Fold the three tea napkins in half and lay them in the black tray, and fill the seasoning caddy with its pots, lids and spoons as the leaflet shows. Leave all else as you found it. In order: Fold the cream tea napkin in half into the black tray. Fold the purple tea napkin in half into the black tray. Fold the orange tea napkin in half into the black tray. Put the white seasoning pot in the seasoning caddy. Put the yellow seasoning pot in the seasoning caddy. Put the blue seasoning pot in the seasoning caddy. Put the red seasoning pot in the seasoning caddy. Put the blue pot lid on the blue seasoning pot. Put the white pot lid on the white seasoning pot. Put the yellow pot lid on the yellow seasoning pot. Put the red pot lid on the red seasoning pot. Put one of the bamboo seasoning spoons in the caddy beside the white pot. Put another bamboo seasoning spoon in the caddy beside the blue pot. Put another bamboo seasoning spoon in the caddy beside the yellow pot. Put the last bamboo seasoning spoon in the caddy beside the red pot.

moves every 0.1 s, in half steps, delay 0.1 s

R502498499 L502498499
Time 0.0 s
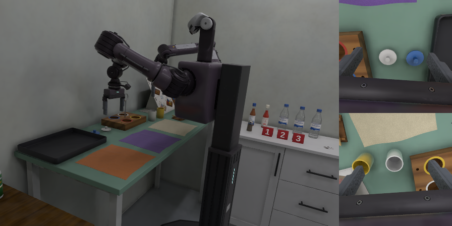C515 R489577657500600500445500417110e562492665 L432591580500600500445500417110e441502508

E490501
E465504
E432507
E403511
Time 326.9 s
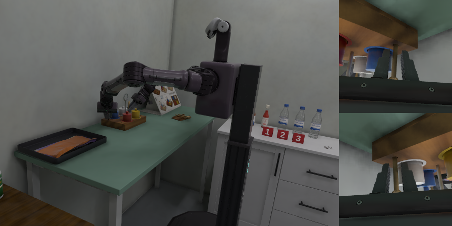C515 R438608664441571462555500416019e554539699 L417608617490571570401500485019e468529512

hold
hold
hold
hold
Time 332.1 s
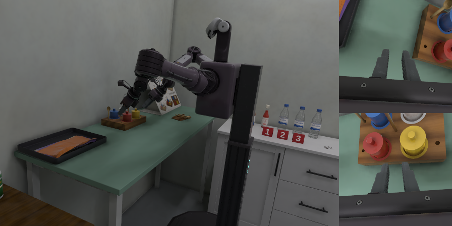C515 R468592628435576504532522592022e544506686 L442590577450580532528481594022e485515483

R502500481518482505500 L509502500490516516500
R502502486517484503500 L509500500491514515500
R503502488515484504500 L510498502492514512500
R503500488513486505500 L508498503493512510500
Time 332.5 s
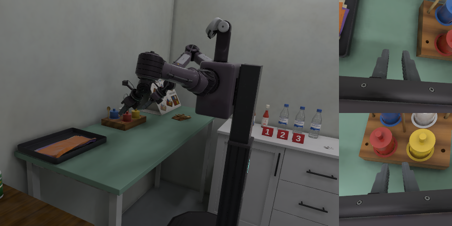C515 R468592624432573506518509598022e540504681 L443590577445577533542491591022e485518482

R502500490511490504500 L506500504493510510500
R500500491510492502500 L505500502494508507500
R501500493507494501500 L505498502496506506500
R503500497504496500500 L504498500498504505500
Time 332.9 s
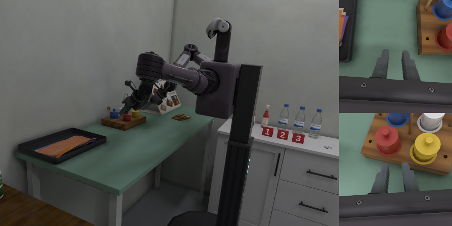C515 R468593622430571506510501599022e537503678 L444591577443575533548498588022e485518482

R504500498503498501500
R504498500501498502500 L503498503500502500500
hold
L503498501
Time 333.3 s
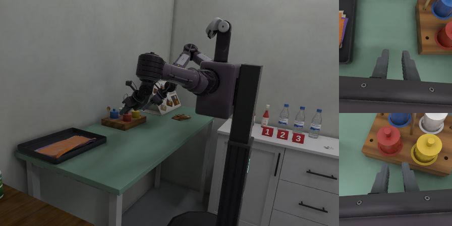C515 R468593621429570506508500600022e536503678 L444591577442574534550499587022e485518481

hold
hold
B499497493
B497493481
B495488467
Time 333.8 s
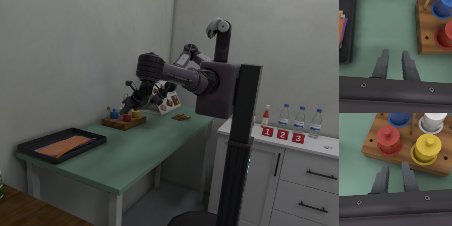C515 R469593622429570507509500600022e538503678 L444591578443574535551499586022e485519482

R505498506 L505496506498500501500 B493484454
B491480444
B490477436
L504496500 B489475430
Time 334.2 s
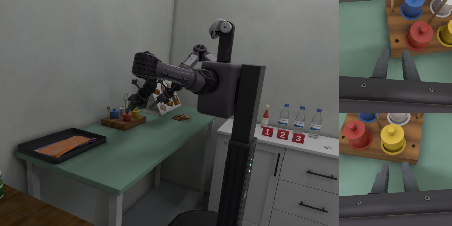C515 R481593642431570516522500598022e558503688 L452591601448574541562500579022e479518501

B488474427
B488474427
B489474428
B489476432
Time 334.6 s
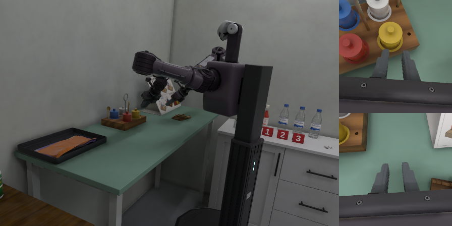C515 R508593669436570531543500590022e592503698 L471590636458574552577500563022e475518532

B490479440
B492482450
B495486461
B496491474
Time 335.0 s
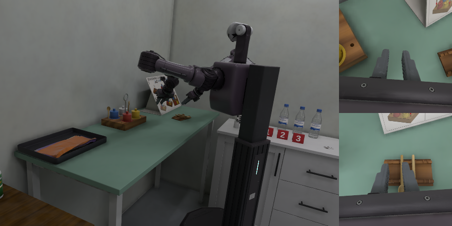C515 R536593688442570542559500581022e624503700 L493590662468574559588500548022e478518559

B498496488
hold
hold
hold
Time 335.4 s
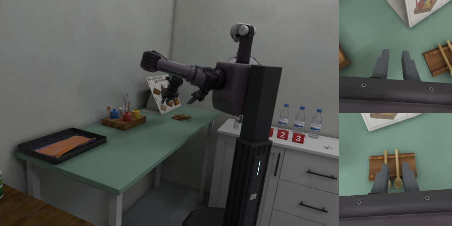C515 R544593691445570545563500578022e632503700 L499590668471574560590500544022e479518566

hold
hold
hold
hold
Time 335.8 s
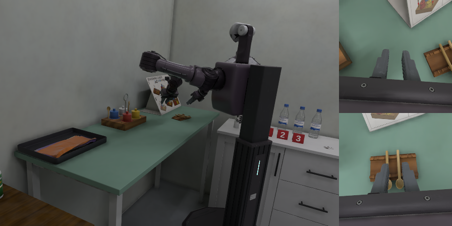C515 R543593691445570545563500578022e631503700 L499591668471574560590500544022e479518566

hold
R500506500
R500514504
R499524506
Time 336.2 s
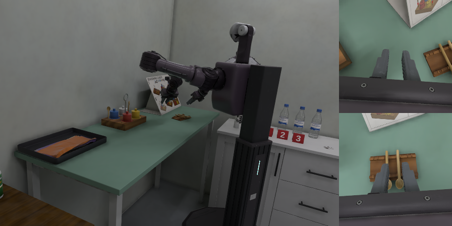C515 R543593691445570545563500578022e631503700 L499590668471574560590500544022e479518566

R496530507
R492538509
R491544511
R491546511
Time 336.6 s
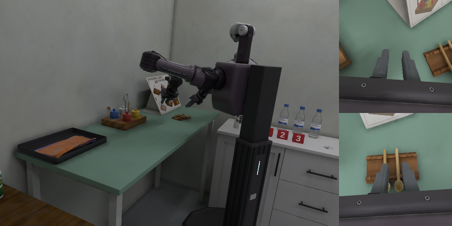C515 R541600693445570545563500578022e629508701 L499590668471574560590500544022e479518566

R494544510
R494538510e483522501
R495532509
R497524505
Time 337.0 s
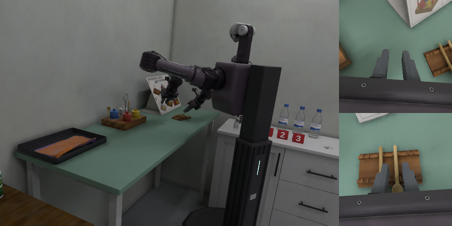C515 R539610696445570545563500578022e626514702 L499591668471574560590500544022e479518566

R498518503
hold
hold
hold
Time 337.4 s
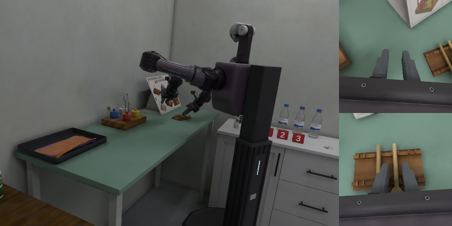C515 R538614697445570545563500578022e624516702 L499590668471574560590500544022e479518566

R503500499498502499500
R503502499
R500504500
R499508502
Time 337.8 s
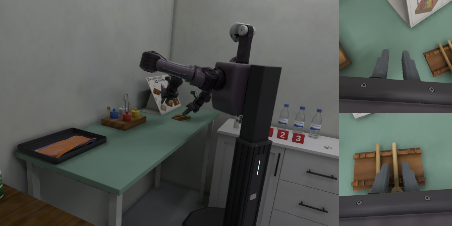C515 R538615697446571545563500577022e624517702 L499590668471574560590500544022e479518566

R499510502
R499508502
R500506500
R500506500
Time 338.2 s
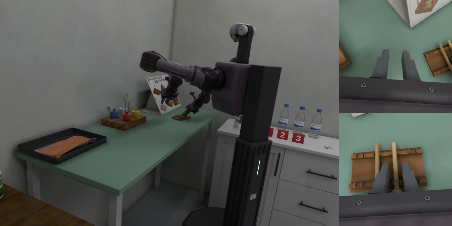C515 R537617698446571545564500577022e623518702 L499590668471574560590500544022e479518566

R500506500
R502504501
R503502499
hold
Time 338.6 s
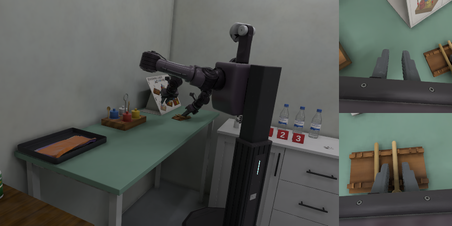C515 R537618698446571545563500577022e623519702 L499590668471574560590500544022e479518566

hold
hold
R503498499499500502478
hold
hold
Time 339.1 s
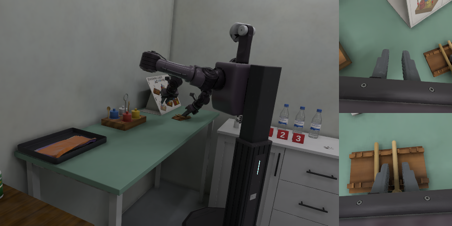C515 R537619698445571544563501577022e623519702 L499590668471574560590500544022e479518566

hold
hold
hold
hold
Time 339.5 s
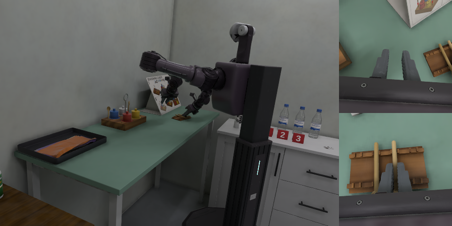C515 R537619698445571544563501577007e623519702 L499590668471574560590500544022e479518566

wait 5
R503492499
R503486499
R503480499 L504498500
R503474499
R503468499 L507498500
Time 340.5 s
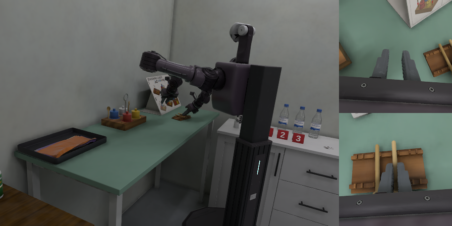C515 R537616698445571544563501577007e624518702 L499590668471574560590500544022e479518566

R503466499 L507498500
R503464499498502499500 L509498501
R503464499496506502500e505480496 L511498502500498500500
R504464500489514507500 L514498504500496500500
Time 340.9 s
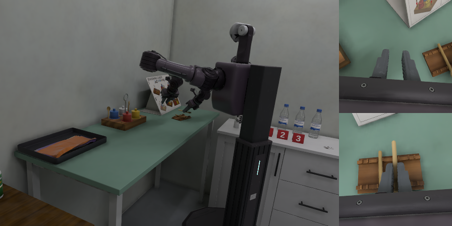C515 R537609698446571544564501577007e626514702 L500590668471574560590500544022e479518567

R508466502483520508500 L517500503502494501500
R515468507479522511500 L520500505502494501500
R518468509479524511500 L525502506501494503500
R522470511479524511500 L529504506501492503500
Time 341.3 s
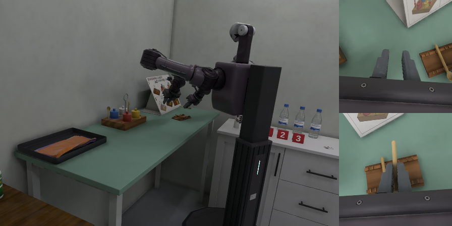C515 R538602699447573543573514567007e631512703 L503591669469574560588499547022e479515573

R523472512478524513500 L531504507502492501500
R525472513478524513500 L533504508500492500500
R527474514479524511500 L533504508500492500500
R528476515479524511500 L531504510502492501500
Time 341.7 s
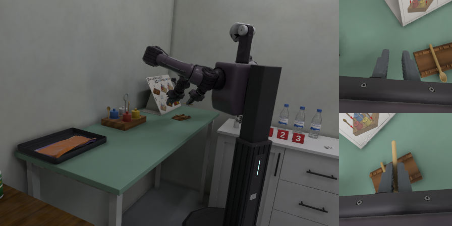C515 R543596701448575541582530549007e640511704 L509592671465573558585500552022e481511587

R531478514479524511500 L531504510502492501500
R529480513479522511500 L531506510499494502500e528486566
R528484512479522511500 L530508509499494502500e531486561
R526488511479524511500e538504500 L525508508502492501500e532488555
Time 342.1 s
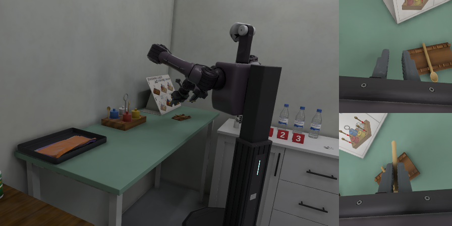C515 R548591704449577538586542530007e650512705 L514593673461573557583500556022e486508601

R524490510479524511500e536504499 L523506509502492501500e533488550
R521490508479524511500 L518504509502494501500e532486543
R520494505479524511500 L515506509500494500500e529486537
R521496504479524511500 L513508510500494500500e527492533
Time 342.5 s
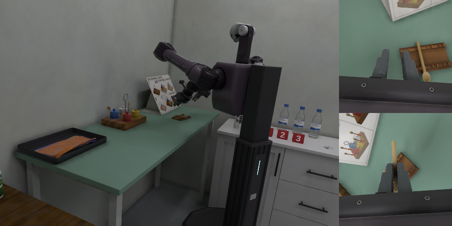C515 R553589707449578535585552507007e658513705 L520595676458572555580500561022e494505612

R518496504479522511500 L514508508e527492528
R518496504479522511500 L512508507500496500500e527490526
R517494503478524513500 L511506509500496500500e528490524
R517494503478524513500 L512508507502496501500e527496526
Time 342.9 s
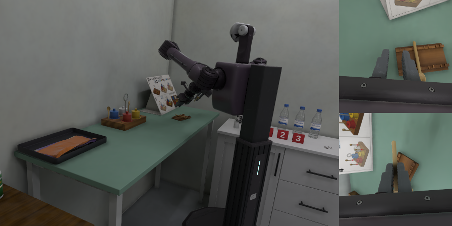C515 R558588709448580531578559481007e665516704 L523597679455572553577500564022e500502619

R517496503479524511500 L512508507502496501500e526494523
R517496503479524511500 L509508508500496500500e527494521
R517496503479524511500 L509508508500496500500e525494520
R518496502479524511500 L509510508500496500500
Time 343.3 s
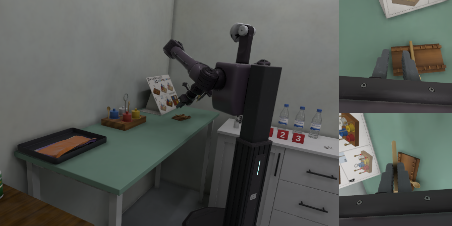C515 R562587710446580528567560457007e672519703 L525599681454572552575500566022e507500624

R518496502479522511500 L509510508500496500500
R517496503479522511500 L510510506500496500500
R515496502479524511500 L510510506
R516496500479524511500 L507510507502496501500e519508519
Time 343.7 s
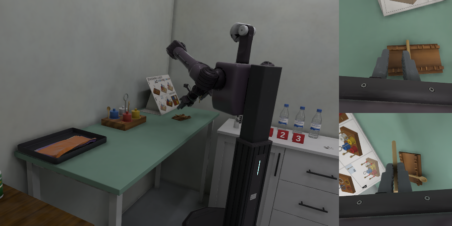C515 R566587711444579524553557437007e678521701 L527602683452572551573500569022e511502628

R516496500479524511500 L507510507e526500518
R516496500479524511500 L507510507500496500500e526498516
R514496499481524512500 L509510505500496500500e526500516
R514496499481524512500 L507512504500496500500e521506515
